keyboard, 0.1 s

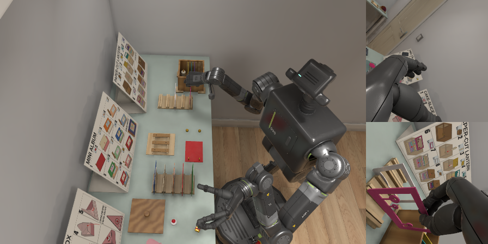R 63 1228 1211, -9 81 57, -100 -9 -3, 0, tips 14 41 124, 22 53 125, 6 53 125, -9 40 59, -21 40 54. L 68 897 375, -100 0 3, 3 5 100, 96, tips 15 12 123, 21 -106 124, 4 -106 125, -13 -107 122, -28 -104 102. Base. Camera 1393, 1 79 61, 100 -1 0

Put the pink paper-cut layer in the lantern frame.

R> r21 w2 little 0 1 -1
